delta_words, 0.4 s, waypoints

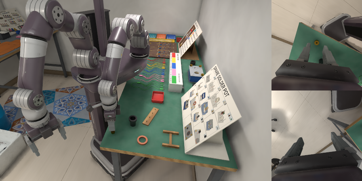R -330 543 402, 0 100 0, 70 0 71, 94. L -116 617 568, 1 100 2, -10 -1 99, 43. Base. Camera 1482, 0 58 81, 100 0 0

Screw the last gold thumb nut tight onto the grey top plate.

R right 0 L down 50 away 1 tipnear 1 B500500500
